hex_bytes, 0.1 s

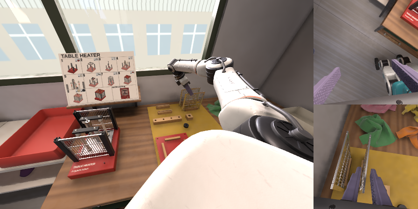R 253 401 684, 58 81 11, 19 0 -98, 22. L -448 116 -149, 0 100 0, 63 0 78, 128. Base. Head -51 37. Camera 590, 0 60 80, 100 0 0

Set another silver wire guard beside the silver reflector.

7F1801812800800800D35800800800800800800000800800800800800
